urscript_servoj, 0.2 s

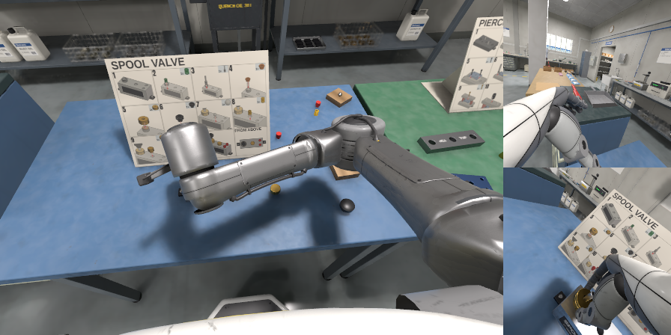R joints 62 17 -77 123 27 -99 89, 476 124 87, -1 1 -100, 95 32 0, 21, tips 14 23 134, 16 72 136, 7 48 68, -11 47 60. L joints -29 81 58 144 -135 98 -57, 412 515 330, 75 6 -66, -7 -98 -17, 104, tips 9 10 133, 25 -112 135, 6 -113 135, -11 -113 131. Torso joints 739. Base. Head -6 54. Camera 126 -4 578, 58 -6 -81, -10 -100 0
servoj([1.0843, 0.3033, -1.3458, 2.1459, 0.4664, -1.7328, 1.5452]) # right
rq_move(203) # right
set_thumb([0.014, 0.023, 0.134]) # right
set_index([0.016, 0.072, 0.136]) # right
set_middle([0.007, 0.048, 0.068]) # right
set_ring([-0.011, 0.047, 0.060]) # right
servoj([-0.5144, 1.4109, 1.0140, 2.5135, -2.3589, 1.7130, -0.9905]) # left
rq_move(0) # left
set_thumb([0.009, 0.010, 0.133]) # left
set_index([0.025, -0.112, 0.135]) # left
set_middle([0.006, -0.113, 0.135]) # left
set_ring([-0.011, -0.113, 0.131]) # left
set_torso([0.739])
set_base([0.000, 0.000, 0.0000])
set_head([-0.0999, 0.9418])

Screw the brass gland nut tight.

servoj([1.0848, 0.3039, -1.3453, 2.1463, 0.4682, -1.7324, 1.5430]) # right
rq_move(240) # right
set_thumb([0.014, 0.035, 0.132]) # right
set_index([0.017, 0.061, 0.133]) # right
servoj([-0.5141, 1.4117, 1.0136, 2.5137, -2.3588, 1.7135, -0.9898]) # left
set_base([0.000, 0.000, 0.0001])
set_head([-0.0972, 0.9413])
